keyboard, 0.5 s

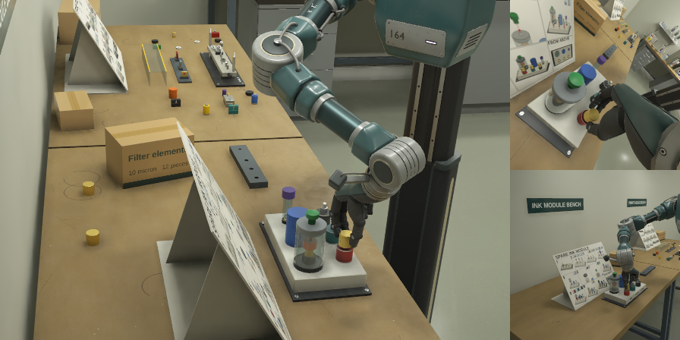R 208 713 1232, 0 100 0, -39 0 92, 24, tips 13 28 124, 24 68 126, 5 67 125, -10 40 61, -21 39 55. Base. Camera 803, 2 43 90, 100 -5 0

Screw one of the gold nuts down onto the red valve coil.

> a1 q26 x21 thumb 2 17 -6 index -2 -6 -1 middle 0 -7 -3 ring 0 0 -2 little 1 1 -2
